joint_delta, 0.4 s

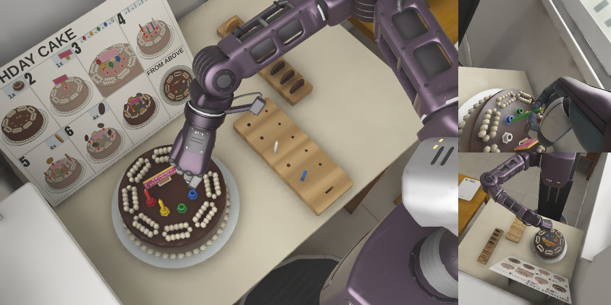R joints 94 31 -107 107 120 -44 -63, 402 37 187, 11 12 -99, -49 87 5, 0, tips 15 30 90, 16 46 92, 6 37 54, -9 35 49, -18 35 44. Torso joints 652. Base. Camera 140 213 991, 28 -28 -92, -72 -70 -1

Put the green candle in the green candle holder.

R504411498463490529546500t500504498i501496498m500500500r500500500l500500500 B500500500
